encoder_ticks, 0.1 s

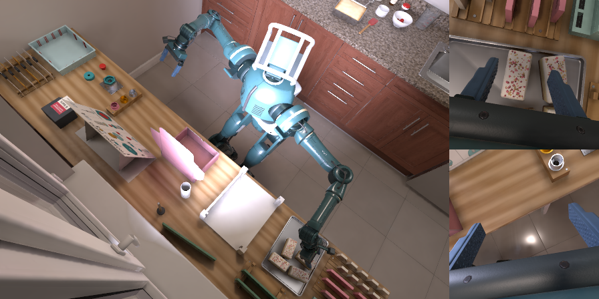R joints 91 99 -64 130 -90 82 31, 373 -397 271, 55 1 -83, 1 -100 0, 110. L joints 73 96 -81 78 -121 83 91, 288 762 122, -15 54 -83, 97 25 -1, 66. Torso joints 369. Base. Camera 816 514 1357, -35 -30 -89, -82 56 14
3088,3180,1320,3527,1029,2981,2402,110,2878,3135,1130,2932,673,2987,3085,66,369,0,0,2048

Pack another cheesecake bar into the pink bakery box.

3088,3179,1319,3527,1029,2982,2402,110,2831,3127,1083,2927,687,2911,3135,66,369,0,0,2048
